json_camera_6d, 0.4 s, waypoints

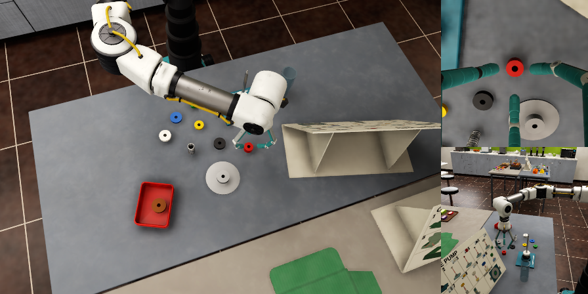R 94 -19 986, -4 37 93, 4 93 -37, 48, tips 0 -30 200, 26 15 200, -26 15 200. Base. Camera 1791, 4 -37 -93
{"arm": {"position": [0.094, -0.019, 0.986], "rotation": [0.998, -0.020, 0.053, 0.038, 0.930, -0.366], "gripper": 0.048, "thumb": [0.000, -0.030, 0.200], "index": [0.026, 0.015, 0.200], "middle": [-0.026, 0.015, 0.200]}, "base": [0.000, 0.000, 0.000]}

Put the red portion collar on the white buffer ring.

{"arm": {"position": [0.093, -0.004, 1.024], "rotation": [0.999, -0.021, 0.050, 0.038, 0.929, -0.369], "gripper": 0.048, "thumb": [0.000, -0.030, 0.200], "index": [0.026, 0.016, 0.200], "middle": [-0.027, 0.015, 0.200]}, "base": [0.000, 0.000, 0.000]}
